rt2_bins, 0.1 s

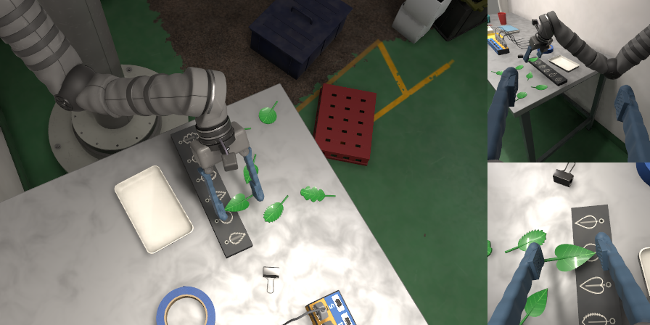R 616 -404 64, 44 -39 -81, -66 -75 1, 68. L 410 129 303, 4 -98 -19, -100 -3 -8, 124. Camera 694 -717 1029, -9 38 -92, 94 34 4

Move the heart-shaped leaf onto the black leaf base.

0 126 120 124 128 128 133 123 128 128 128 128 128 128 0
